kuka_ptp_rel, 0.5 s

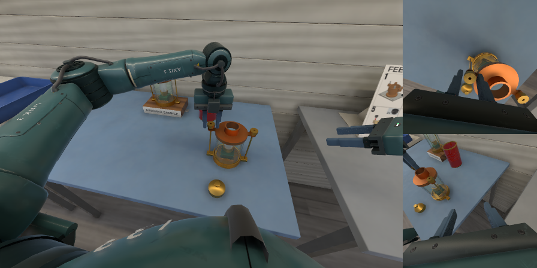R joints 24 71 -13 110 -81 62 -28, 485 -298 194, 49 58 -65, 76 -65 0, 63. L joints 92 22 -85 87 -89 96 77, 491 70 166, 0 1 -100, 22 -98 -1, 32. Torso joints 357. Base. Head 13 44. Camera 109 18 489, 70 16 -70, 22 -98 0

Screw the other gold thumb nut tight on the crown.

L: PTP_REL {A1 0.04, A2 0.21, A3 -0.10, A4 0.19, A5 0.06, A6 -0.36, A7 58.59}
